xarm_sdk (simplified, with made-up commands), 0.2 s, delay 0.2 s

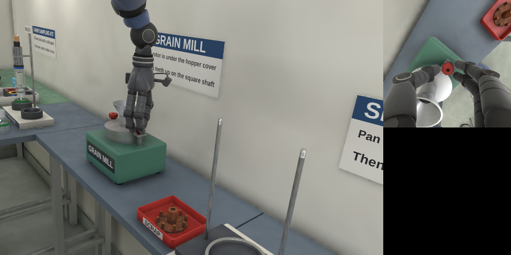R 764 -89 176, 0 0 -100, -79 -62 0, 29, tips 0 -27 175, 15 25 177, -15 25 177. Base. Camera 280 -866 482, 63 71 -31, 76 -64 9
arm.set_servo_cartesian([764.1, -88.8, 176.1, -180.0, 0.0, -52.0])
arm.set_gripper_position(164)
arm.move_thumb(0.0, -26.7, 175.3)
arm.move_index(15.2, 25.2, 177.3)
arm.move_middle(-15.2, 25.2, 177.3)
base.move(0.0, 0.0, 0.0)

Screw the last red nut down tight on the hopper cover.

arm.set_servo_cartesian([764.2, -89.4, 175.7, -179.9, 0.1, -52.3])
arm.set_gripper_position(108)
arm.move_thumb(0.0, -21.0, 176.3)
arm.move_index(15.2, 22.5, 178.3)
arm.move_middle(-15.2, 21.3, 178.1)
